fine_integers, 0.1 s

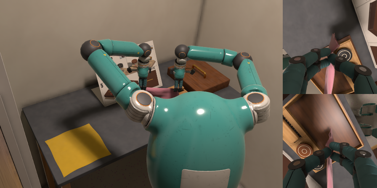R 423 7 179, -1 -1 -100, -100 2 1, 0, tips 0 -5 143, 12 7 145, -12 7 145. L 427 197 181, 0 -1 -100, 100 -2 0, 0, tips 0 5 143, 12 -6 145, -12 -6 145. Base. Camera -805 304 1145, 77 -7 -63, -5 -100 5
42254,717,17876,21875,-22395,50,0,0,-546,14319,1152,692,14487,-1151,723,14535,42723,19671,18121,22427,21904,-17,0,0,494,14283,1151,-647,14516,-1151,-576,14493,0,0,0

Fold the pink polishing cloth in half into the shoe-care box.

45910,-2028,18076,23835,-20302,65,0,0,510,13799,1151,-185,14092,-1151,-149,14177,43031,16706,18321,20298,23829,-123,0,0,-482,13776,1152,197,14174,-1152,214,14094,4,7,0
